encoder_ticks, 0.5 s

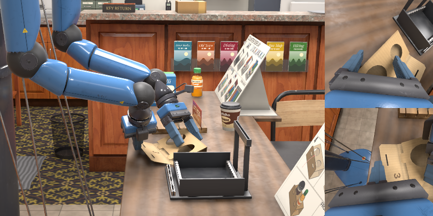R joints -28 -4 80 37 -71 79, 317 55 28, -16 56 -81, 90 42 12, 0. L joints -4 -9 83 36 -42 134, 469 101 36, 53 -43 -73, -52 -85 12, 86. Torso joints 845. Base. Camera 600 -1481 543, -13 96 -25, 99 14 1
1731,2001,2953,2472,1238,2951,0,2003,1942,2987,2461,1574,3575,86,845,0,0,2048

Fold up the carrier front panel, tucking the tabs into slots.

1723,1913,3037,2541,1440,2781,0,2000,1944,2979,2453,1577,3580,86,845,0,0,2048
